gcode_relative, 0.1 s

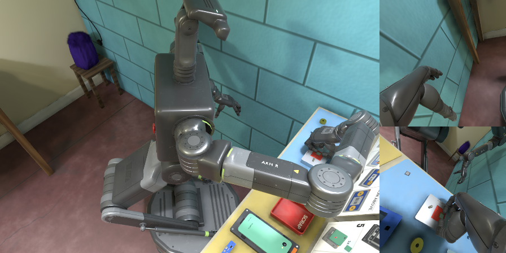R 493 -112 818, 12 -6 -99, -67 73 -12, 7, tips 18 29 107, 19 59 105, 6 45 65, -10 42 57, -21 41 52. L 238 325 611, 0 0 -100, -100 0 0, 96, tips 15 12 123, 21 -106 124, 4 -106 125, -13 -107 122, -28 -104 102. Base. Camera 51 -672 1688, -1 66 -75, 99 -8 -9

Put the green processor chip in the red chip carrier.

T1 G91 G1 X0.0 Y0.0 Z0.0 A0.0 B0.0 C0.0 S11.1
T1 M100 (index) -0.1 2.4 1.2
